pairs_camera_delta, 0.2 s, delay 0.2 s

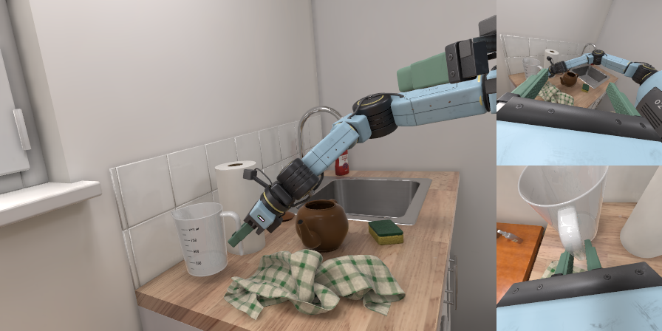R -29 171 774, -65 68 33, 25 -22 94, 22. L 200 -88 288, -8 -10 99, 98 -21 5, 110. Camera 403, -12 -98 -18

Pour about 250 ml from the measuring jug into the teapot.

R: position x=+1 y=+23 z=+4 rotation rx=-0.1 ry=+0.2 rz=+0.5 grip=-21 | L: position x=+0 y=-1 z=+0
